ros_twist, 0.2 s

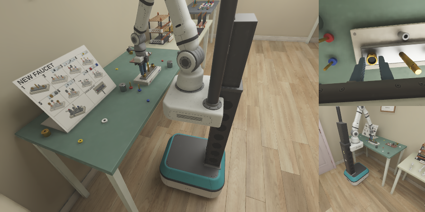R 387 -98 936, 0 0 -100, -8 -100 0, 28. Base. Camera -61 795 1457, 29 -71 -64, -95 -31 -8

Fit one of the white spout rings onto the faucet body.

twist: {linear: {x: 0.000, y: 0.000, z: 0.000}, angular: {x: 0.00, y: 0.00, z: 0.00}}
gripper: {position: 0.028}
cmd_vel: {linear: {x: 0.000, y: 0.000}, angular: {z: 0.00}}
